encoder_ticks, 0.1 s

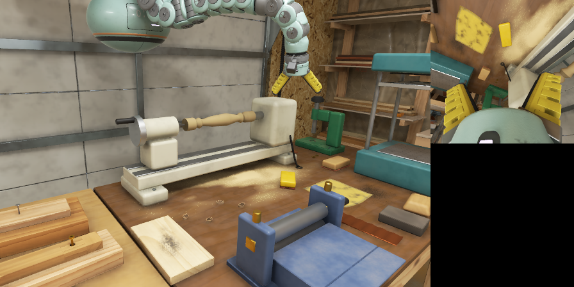R joints -23 35 1 -7 15 -25 70, 687 249 310, -7 25 -97, -78 -62 -10, 87. Torso joints 858. Camera 1260 -514 405, -76 59 -28, 61 79 3
1782,2443,2056,1971,2217,1759,2841,87,858

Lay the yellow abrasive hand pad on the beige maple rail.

1796,2444,2046,1970,2222,1761,2845,87,850
